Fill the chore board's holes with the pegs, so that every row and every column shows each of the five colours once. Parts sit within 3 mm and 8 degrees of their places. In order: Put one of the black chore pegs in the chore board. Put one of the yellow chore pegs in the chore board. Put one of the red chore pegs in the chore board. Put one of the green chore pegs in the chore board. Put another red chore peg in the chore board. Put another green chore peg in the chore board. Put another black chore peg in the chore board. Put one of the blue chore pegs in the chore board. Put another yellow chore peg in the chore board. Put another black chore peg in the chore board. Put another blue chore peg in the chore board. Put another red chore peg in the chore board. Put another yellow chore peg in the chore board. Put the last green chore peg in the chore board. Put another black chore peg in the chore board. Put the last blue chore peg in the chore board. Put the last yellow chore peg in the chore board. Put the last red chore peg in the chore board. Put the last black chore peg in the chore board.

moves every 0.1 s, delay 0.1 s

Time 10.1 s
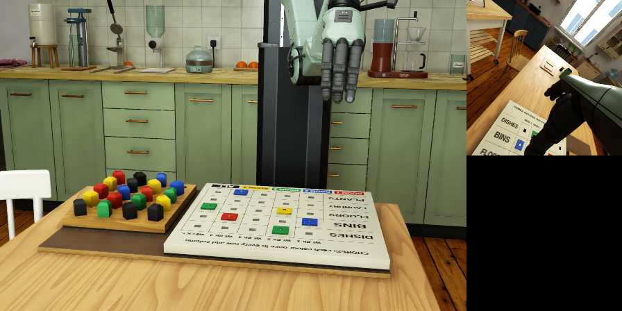C515 R557531517500600500475500403115t519487648i527625649m505626650r484626645e551528614

hold
Rm500498500
Ri497500500m500477498r500488501
Ri495500500m501448482r500451492
Ri493500499m502436455r502430465
Rm502455450r503442438
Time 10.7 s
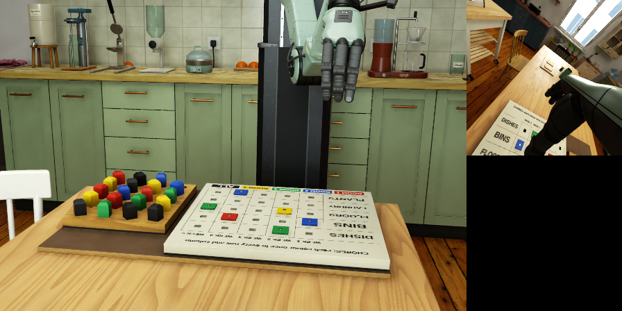C515 R557531517500600500475500403105t519487648i524625649m505598646r484606646e551528614

Rm502481465r503474446
Rm501496487r501495471
Rm500498492r500500491
Ri500501500m500500494
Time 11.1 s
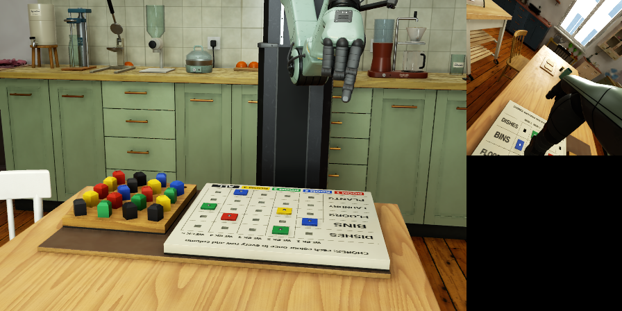C515 R557531517500600500475500403081t520487647i520621650m508553595r486549582e551528614

R496501502t500503501i500497500m500500496
R490502505500499500500t500507501i500493500
R479504510500497500500t500510501i500491500
R467506516500496500500t500511500i500491500
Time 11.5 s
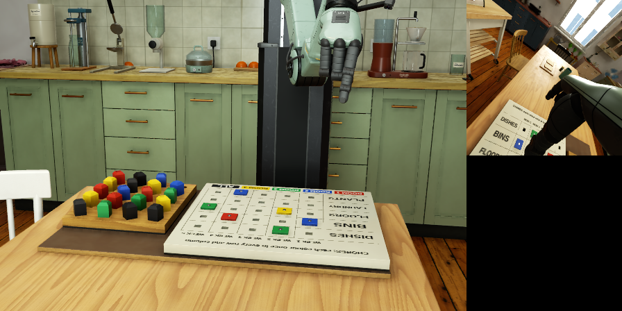C515 R555531518500600500476500403075t520490648i520617650m508553590r486549580e550529615

R459507520500495500500t500510500i500490500
R455509523500495500500t500510500i500490500
R453510523500495500500t500510500i500489500
R453510523500494500500t500511500i500489500
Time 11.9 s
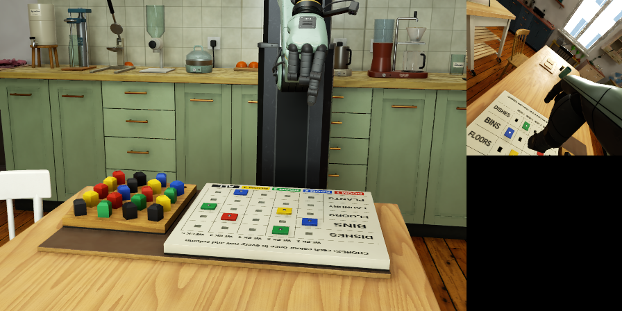C515 R538535526500600499483499402055t520504649i520604650m508553590r486549580e541534622

R453510523500494500500t500511500i500489500
R454510523500495500500t500510500i500490500
R454511523501495500500t500510500i500495500
R453511523501495500500t500510500i500495500
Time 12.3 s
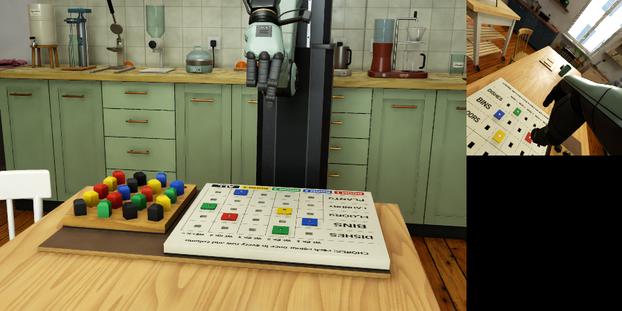C515 R517539537500600499491499400035t520517649i520590650m508553590r486549580e532538631

R453512523500495500500t500501500m500500499
R453512523500495500500t500504499i500490499m500500497r500500498
R454513523500495500500t500501500i500498500m500500501r500499500
R454513523500494501500t500501500i500499500m500500501r500500501
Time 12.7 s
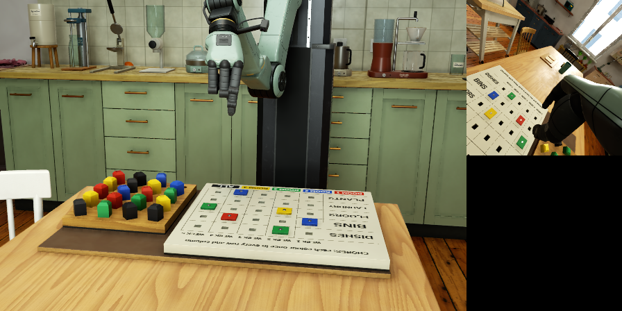C515 R496544547501600499500499400026t520524649i520584650m508553588r486549579e523540638

R454514523500494501500t500506499i500496499m500500499r500500499
R454514522500495500500t499502500i499502500m500500501r500500501
R455515522501495500500m500500501
R455516522501495501500t500499501r500500501
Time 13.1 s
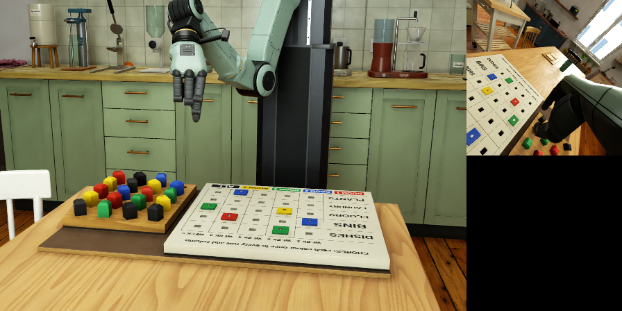C515 R476550557501600498509498400019t520529648i520581649m508552588r486548579e515540643

R455518522500495501500i500501500
R456519522500495500500
R457521522500495500500
R457523521500495501500
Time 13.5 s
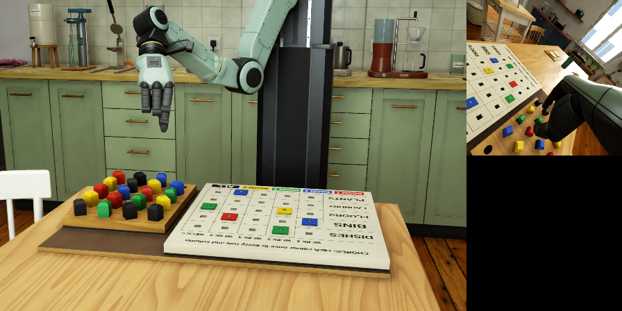C515 R456558567501600499517499401022t519528649i520585650m508552590r486548580e506537646

R462527519500496501500
R468530516500497501500
R478528511500498501500
R488522505500499501500
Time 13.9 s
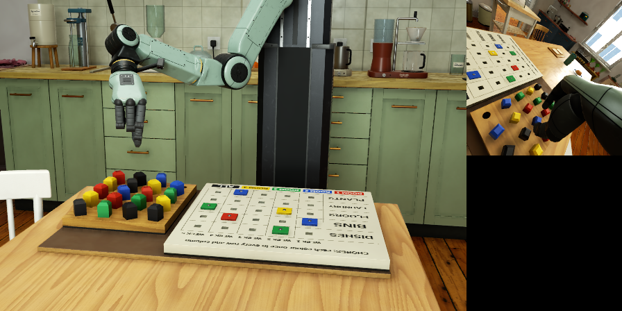C515 R439570576501600498523498403022t519528649i520585650m508552590r486548580e498534648

R496514502
hold
hold
hold
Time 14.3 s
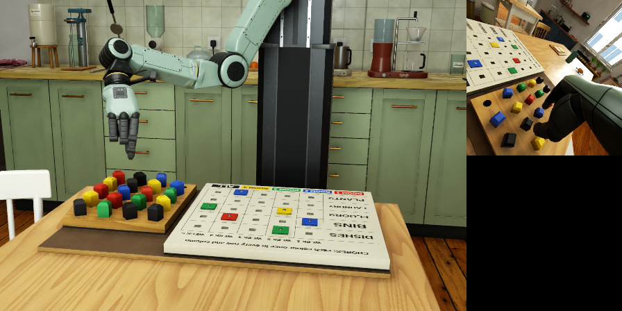C515 R435577577500600498524498403022t519528649i520585650m508552590r486548580e496534649

hold
R500501500
R500506500e499505499
R501514500e499514499
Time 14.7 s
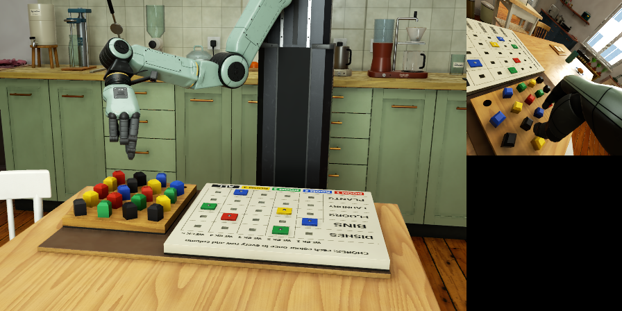C515 R435577577500600498524498403022t519528649i520585650m508552590r486548580e497534649

R501520500e500520500
R500522500e500520500
R500521499e499519499
R500515500e499519499
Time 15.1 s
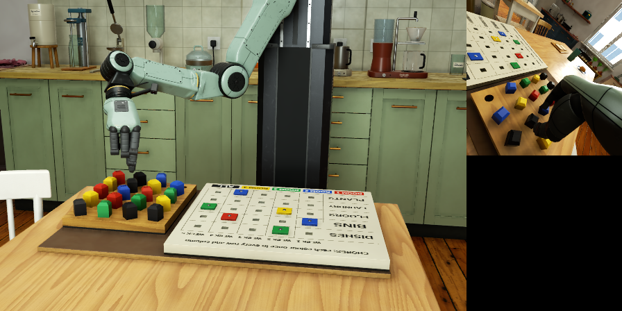C515 R436587577500600498524498403022t519528649i520585650m508552590r486548580e497541649

R500507500e499512499
hold
hold
hold
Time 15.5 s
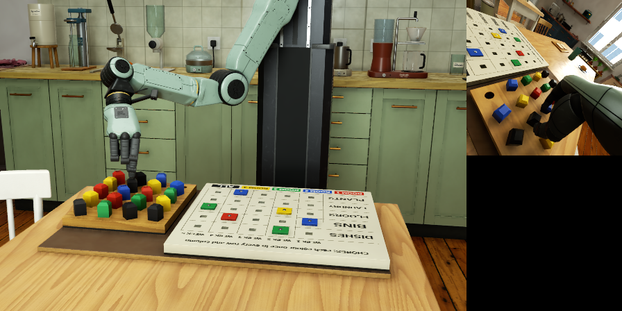C515 R436589577500600498524498403022t519528649i520585650m508552590r486548580e497546649

hold
R501509500
R501518499
R500521499
R500519500
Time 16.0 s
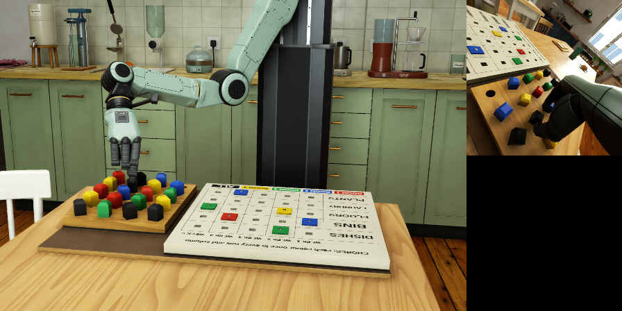C515 R436593577500600498524498403022t519528649i520585650m508552590r486548580e497547649

R500512500500500500500
hold
hold
hold
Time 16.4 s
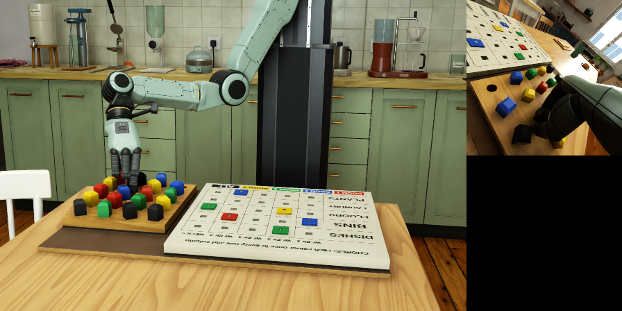C515 R436599577501600499524498403022t519528649i520585650m508552590r486548580e497547649

hold
Rt500505500i500497500
Rt500506500i500496500
Rt500506500i500496500
Rt500505500i500495500
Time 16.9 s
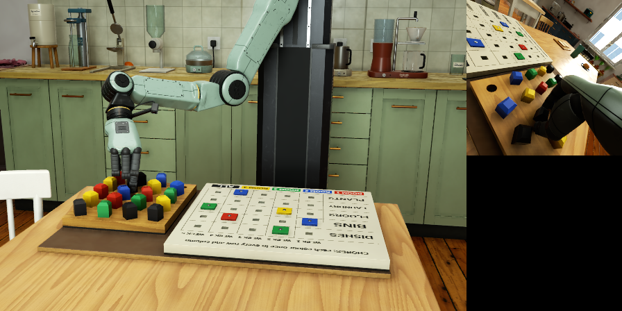C515 R436599577500600499524498403017t520531649i520583650m508552590r486548580e497547649

Rt500505500i501495500
Rt500505500i501495500
Rt500501500i500499500
Rt500506498i500495498m500500499r500500499
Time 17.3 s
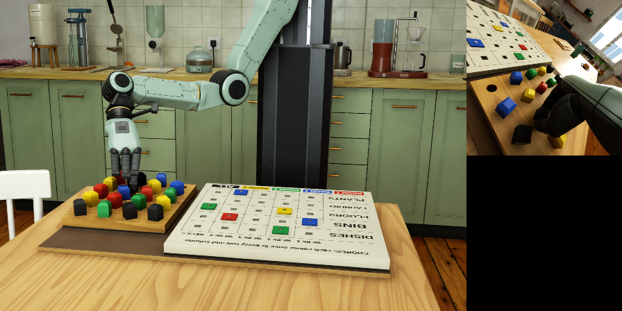C515 R436599577500600499524498403010t520536649i521578650m508552590r486548580e497547649

Rt501511496i501489497m500500496r500500496
Rt501515495i502485496
R500497500m500500496r500500496
R500493500m500500496r500500497
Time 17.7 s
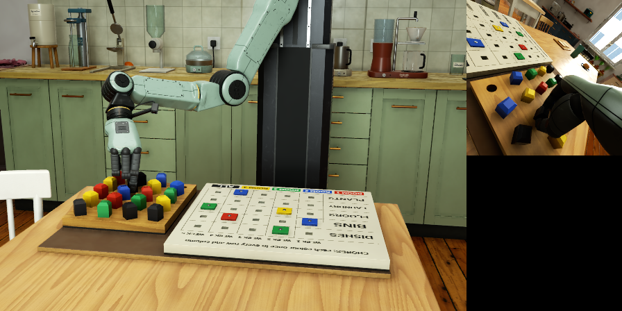C515 R436599577500600499524498403008t520538648i521577650m508553586r487548577e497547649

R500485500m500500496r500500497
R500476500m500500496r500501497
R508471500500501500500
R521471500500504500500t502514496m500500496r500501497
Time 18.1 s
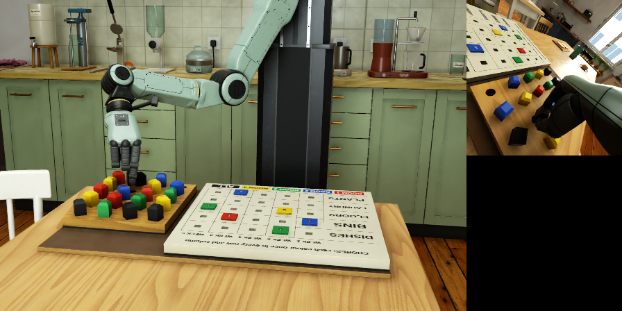C515 R436592577500600498524498403008t519538648i521577650m508553582r486549573e497546649

R534478500500507500500
R542489500500509499500m500500497r500501497
R547498501500510499500m500501498
R548501501500511499500
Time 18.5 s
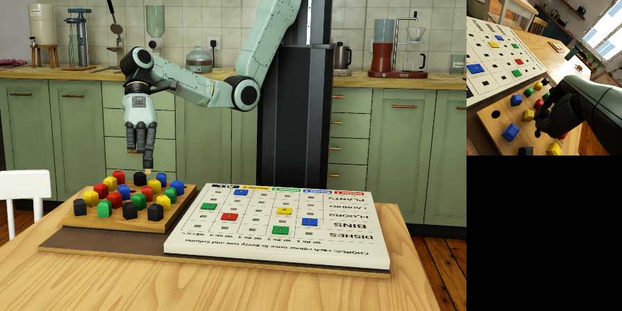C515 R449582577500600498515498401008t520538648i521577650m508553578r486550569e508552652

R547501500500511499500m500501499r500501499
R547500500500510500500
R547501500500510500500
R546502500500510499500
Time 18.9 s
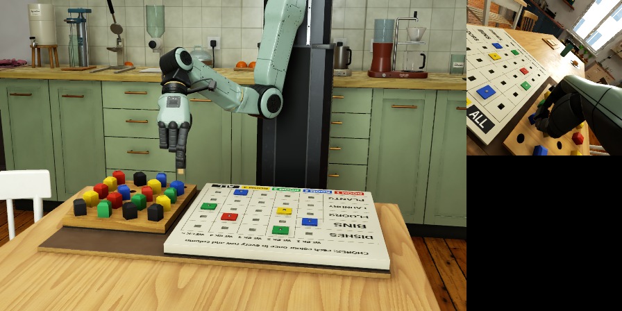C515 R470583577499600498498498400008t520538648i521577650m508554576r486551568e526559661

R542507500499509499500
R535516501499507500500
R523521501500505500500
R510520500
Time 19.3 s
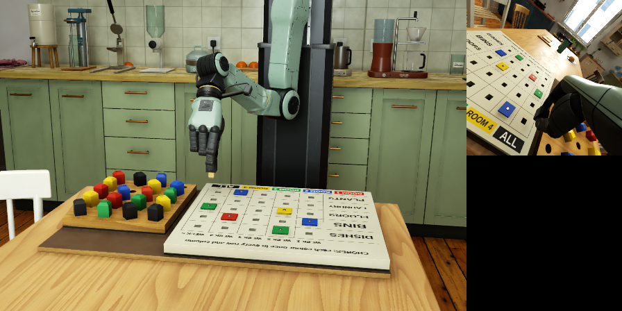C515 R488586577499600497484497401008t520538648i521577650m508554576r486551568e539562671

R502514500
R500507500
hold
R500501500
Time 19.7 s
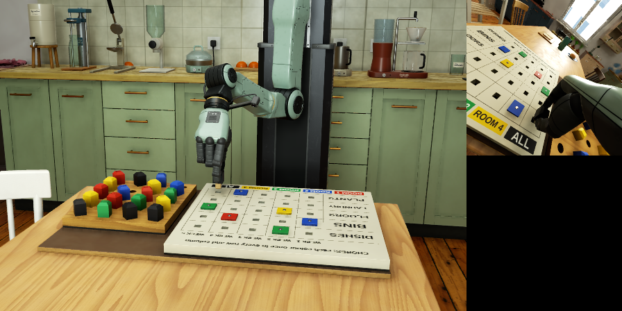C515 R491592577499600498482498402008t520538648i521577650m508554576r486551568e542562674

hold
hold
hold
R500501500
R499503501499500500500
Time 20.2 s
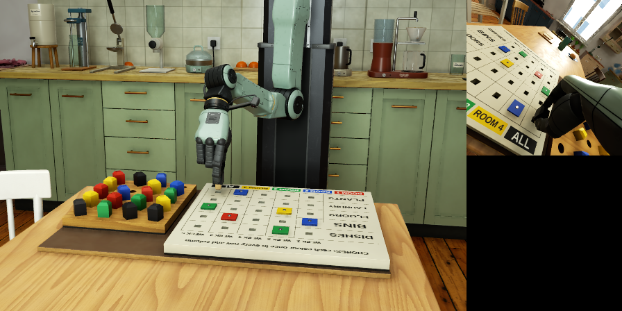C515 R491593577499600498482497402008t520538648i521577650m508554576r486551568e542562674

R499504502498500500500
R500504501
R500504500
R500505500
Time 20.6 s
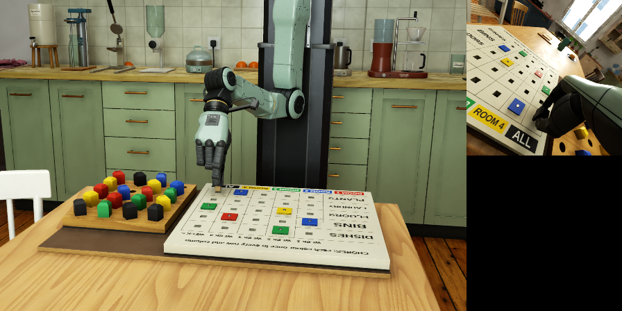C515 R491594577499600496482496402008t520538648i521577650m508554576r486551568e543562675

R500505500
R500505500
R500505500
R500505500
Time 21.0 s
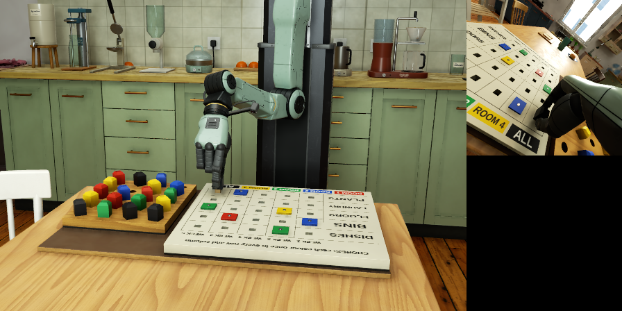C515 R491596577499600496482496402008t520538648i521577650m508554576r486551568e543562676

R500505500
R500505500
R500503500
hold
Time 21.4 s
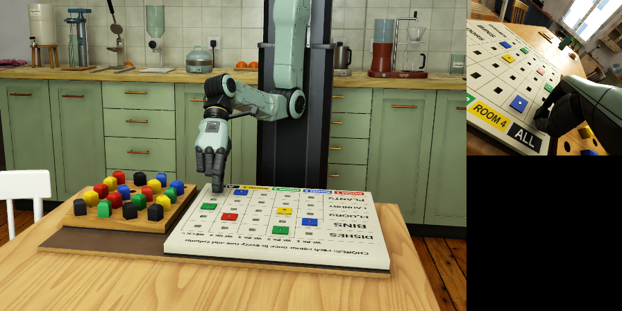C515 R491599577499600496482496402008t520538648i521577650m508554576r486551568e544562676

hold
Rt501507498i501493498
Rt500499500i500499500
Ri500501500
hold
Rt500499500i500501500
R500501500i500501500
Rt500496500i499504500
hold
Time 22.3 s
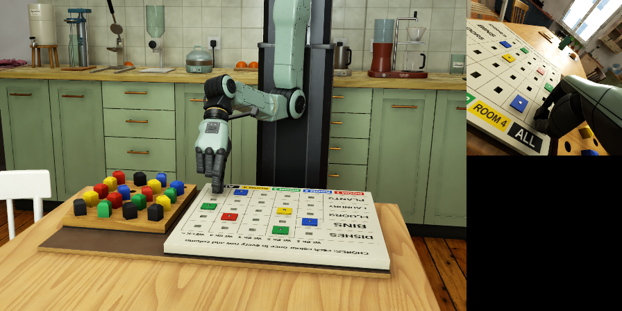C515 R491599577499600496482496402012t520535648i520579650m508554576r486551568e544562676

Rt500496500i500502500m500499503r500499503
Rm500499508r500499506
R500497500t500498500m500498509r500499506
R500493500m500498505r500499507
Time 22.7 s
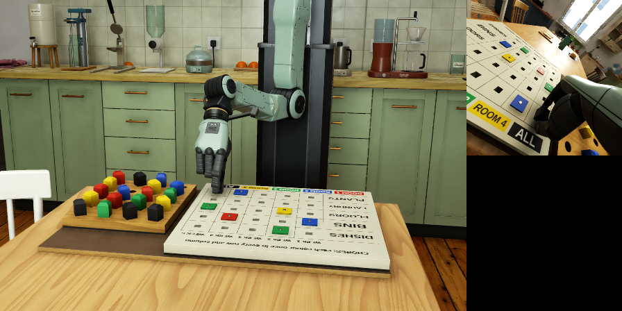C515 R491599577499600496482496402017t519531648i520582650m508553582r486550572e544562676

R500487500m500499504r500499506
R500479500r500499505
R494477493500496500500m499501504
R484481482501490500500
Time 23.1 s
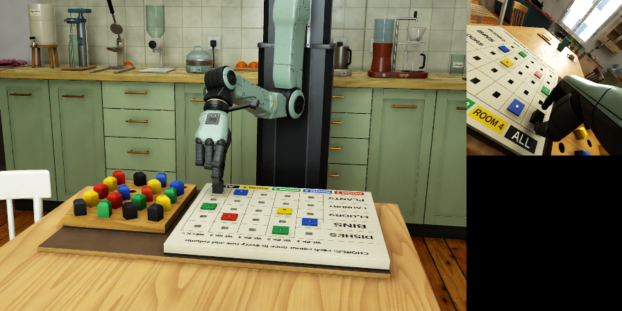C515 R490592577499600496483495402017t519530648i520582650m508551587r487549579e543562675

R476489473501486499500m500501502
R472495469501484499500
R472499470501484500500
R474499471500484501500
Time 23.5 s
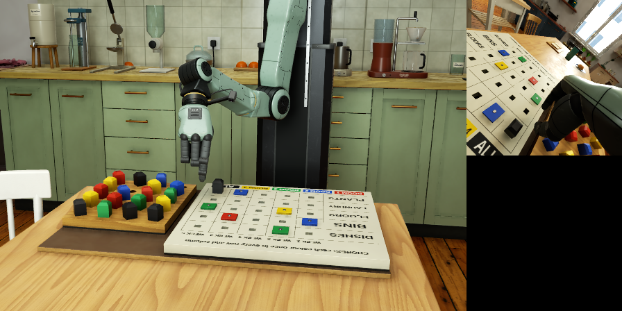C515 R480588565501600497505497400018t519530648i520583650m508552589r487549580e529560660

R474499471500483501500
R473499470500484500500
R474500471500485500500
R476502473500486500500
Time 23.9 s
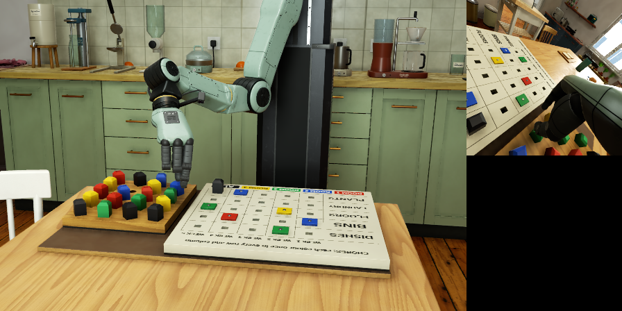C515 R468588552501600498530498405018t519530648i520583650m508552589r487549580e513552644

R480503478500488501500
R486504484500491501500
R492504491500495500500
R497503496
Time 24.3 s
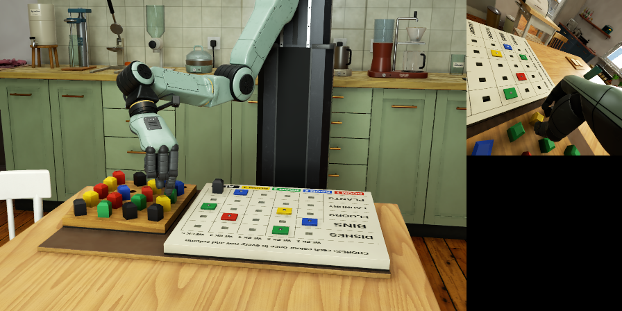C515 R460590544501600499546499411018t519530648i520583650m508552589r487549580e501541631

R500502500499500501500
hold
hold
hold
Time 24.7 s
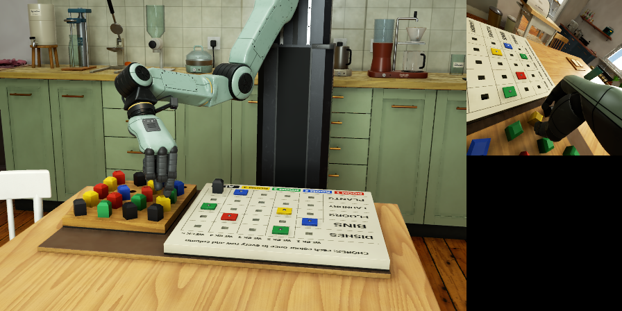C515 R460590543500600498546498411018t519530648i520583650m508552589r487549580e500540631

R500509499
R500516499
R501519500
R501517500
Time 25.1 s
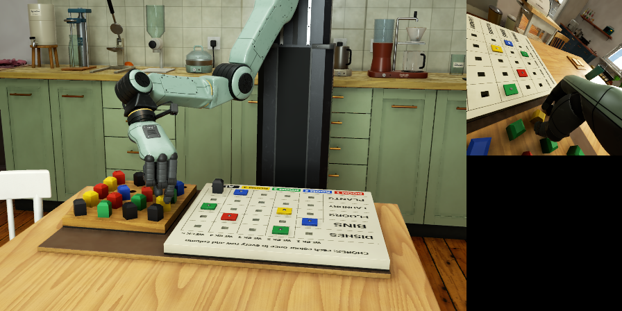C515 R460595543501600499546498411018t519530648i520583650m508552589r487549580e500540631

R500510500
R500503500
hold
hold
hold
